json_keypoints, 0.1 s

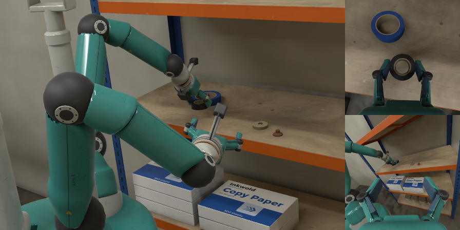R 393 -66 1153, 34 94 -7, 88 -34 -33, 96. L 436 549 1004, 39 51 -77, 79 -61 -1, 60. Camera 213 -1229 1653, 6 93 -36, 99 -11 -11
{"right": {"points": [352.4, -178.7, 1161.4, 341.6, -46.3, 1172.1, 443.8, -85.7, 1133.8]}, "left": {"points": [389.3, 487.3, 1095.7, 468.0, 523.9, 1003.6, 404.4, 573.3, 1004.0]}}

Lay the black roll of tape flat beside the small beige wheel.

{"right": {"points": [352.2, -178.7, 1161.5, 341.3, -46.3, 1172.2, 443.5, -85.7, 1133.9]}, "left": {"points": [417.0, 457.8, 1093.3, 497.0, 487.0, 1001.6, 446.9, 537.3, 1001.4]}}
